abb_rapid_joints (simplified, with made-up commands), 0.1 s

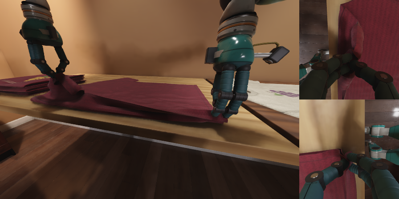R joints 111 53 -80 107 -76 85 77, 422 -79 44, -21 0 -98, -98 1 21, 0, tips 0 -8 145, 12 4 147, -12 6 147. L joints 126 104 -103 108 -75 83 28, 438 423 106, -5 0 -100, 100 1 -5, 0, tips 0 8 145, 12 -2 146, -12 -5 146. Torso joints 389. Base. Head 15 22. Camera 186 24 151, 90 24 -37, 26 -97 0
T_ROB_R: MoveAbsJ [110.6,53.1,-80.3,107.2,-76.2,85.1,77.4], v10, fine, tool0;
T_ROB_R: g_MoveTo 0.0;
T_ROB_R: Set_thumb [0.0,-8.0,145.0];
T_ROB_R: Set_index [11.5,4.0,146.6];
T_ROB_R: Set_middle [-11.5,5.7,146.7];
T_ROB_L: MoveAbsJ [125.7,103.7,-102.9,108.0,-75.0,83.0,27.7], v10, fine, tool0;
T_ROB_L: g_MoveTo 0.0;
T_ROB_L: Set_thumb [0.0,8.0,145.0];
T_ROB_L: Set_index [11.5,-2.2,146.2];
T_ROB_L: Set_middle [-11.5,-4.8,146.3];
Set_torso [389.0];
Set_base [0.0,0.0,0.0];
Set_head [15.0,22.0];

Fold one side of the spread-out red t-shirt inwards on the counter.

T_ROB_R: MoveAbsJ [110.1,52.0,-80.0,102.7,-73.3,86.8,73.9], v200, fine, tool0;
T_ROB_R: g_MoveTo 0.3;
T_ROB_R: Set_thumb [0.0,18.2,128.9];
T_ROB_R: Set_index [11.5,-17.2,134.6];
T_ROB_R: Set_middle [-11.5,-16.4,134.5];
T_ROB_L: MoveAbsJ [129.1,99.3,-108.6,102.7,-73.9,80.8,26.0], v300, fine, tool0;
T_ROB_L: Set_thumb [0.0,-18.5,129.3];
T_ROB_L: Set_index [11.5,18.3,134.6];
T_ROB_L: Set_middle [-11.5,15.5,134.9];
